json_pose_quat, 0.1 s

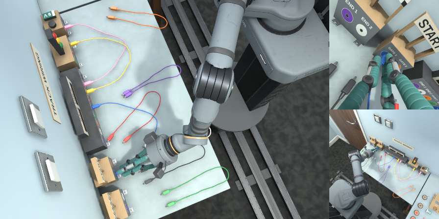R 686 239 48, 88 2 -48, 48 1 88, 14. Base. Camera 575 348 1078, -10 -25 -96, -93 37 0
{"arm": {"position": [0.686, 0.239, 0.048], "rotation": [0.356, 0.602, 0.615, 0.364], "gripper": 0.014}, "base": [0.000, 0.000, 0.000]}

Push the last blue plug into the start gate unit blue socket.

{"arm": {"position": [0.706, 0.237, 0.052], "rotation": [0.359, 0.601, 0.613, 0.368], "gripper": 0.000}}
